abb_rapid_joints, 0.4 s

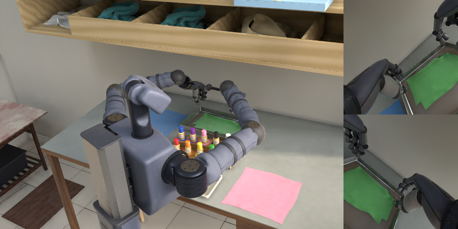R joints 90 1 -81 65 57 -64 46, 665 122 136, 10 7 -99, 92 38 12, 24, tips 15 27 124, 23 67 125, 6 66 125, -10 40 66, -22 39 59. L joints 86 61 -77 103 58 -69 52, 617 305 136, 12 -2 -99, -99 -11 -12, 24, tips 15 -27 124, 21 -66 125, 4 -67 125, -13 -67 122, -28 -68 109. Torso joints 572. Base. Camera -564 -994 1128, 52 68 -52, 76 -65 -10
T_ROB_R: MoveAbsJ [90.0,1.2,-81.4,65.1,57.1,-64.3,46.4], vmax, fine, tool0;
T_ROB_R: g_MoveTo 24.4;
T_ROB_R: Set_thumb [14.8,27.0,124.5];
T_ROB_R: Set_index [23.4,66.7,125.2];
T_ROB_R: Set_middle [6.2,66.2,124.9];
T_ROB_R: Set_ring [-9.7,40.2,65.9];
T_ROB_R: Set_little [-21.5,38.8,59.4];
T_ROB_L: MoveAbsJ [85.9,60.7,-76.9,103.2,57.8,-69.3,52.4], vmax, fine, tool0;
T_ROB_L: g_MoveTo 24.0;
T_ROB_L: Set_thumb [14.9,-27.5,124.2];
T_ROB_L: Set_index [21.2,-66.3,125.2];
T_ROB_L: Set_middle [4.0,-66.6,125.2];
T_ROB_L: Set_ring [-12.9,-66.5,121.8];
T_ROB_L: Set_little [-27.7,-68.4,109.4];
Set_torso [572.3];
Set_base [0.0,0.0,0.0];

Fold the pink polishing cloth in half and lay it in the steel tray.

T_ROB_R: MoveAbsJ [92.3,2.3,-79.2,68.2,61.2,-70.1,46.4], vmax, fine, tool0;
T_ROB_R: g_MoveTo 24.3;
T_ROB_R: Set_thumb [14.7,26.3,124.4];
T_ROB_R: Set_ring [-9.8,40.2,65.5];
T_ROB_R: Set_little [-21.3,39.1,59.5];
T_ROB_L: MoveAbsJ [90.3,61.3,-76.8,105.0,64.0,-75.1,51.9], vmax, fine, tool0;
T_ROB_L: g_MoveTo 24.4;
T_ROB_L: Set_thumb [14.5,-26.7,124.3];
T_ROB_L: Set_middle [3.9,-66.8,125.2];
T_ROB_L: Set_ring [-13.0,-66.7,121.8];
T_ROB_L: Set_little [-27.6,-68.5,109.3];
Set_torso [573.5];
